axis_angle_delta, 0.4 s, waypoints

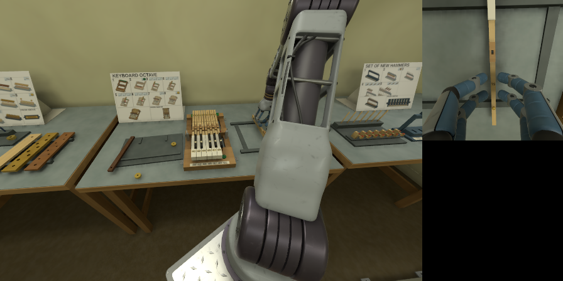R 667 -488 68, 0 1 -100, 48 88 1, 16, tips 18 -16 146, 18 16 146, -18 17 147, -18 -16 147. Base. Head -35 43. Camera 289 142 542, 60 -42 -68, -58 -82 0

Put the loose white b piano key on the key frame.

position: 0.2 0.1 -2.0; rotation: -0.95 -0.23 -0.22 0.2; gripper: 1.7; thumb: 0.0 0.1 0.0; index: 0.0 0.0 0.0; middle: 0.0 -0.2 0.0; ring: 0.0 0.0 0.0
